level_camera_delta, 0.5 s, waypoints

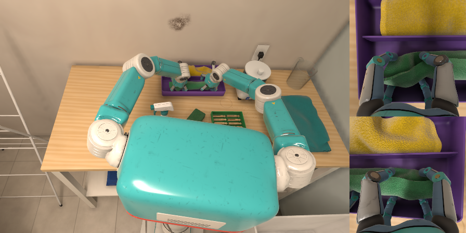R 254 955 874, -12 89 43, 71 38 -59, 67, tips 0 -42 124, 39 0 124, 0 38 124, -39 0 124. L 86 958 864, -2 90 43, 67 -30 67, 65, tips 0 40 124, 36 0 125, 0 -38 124, -42 0 124. Base. Camera 992, 6 83 56, 100 -7 0

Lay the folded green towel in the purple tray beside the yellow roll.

R499497502500500500518t500493499i510500499m500511499r490500499 L500496502500500500520t500509499i513500499m500490499r491500499 B500500500
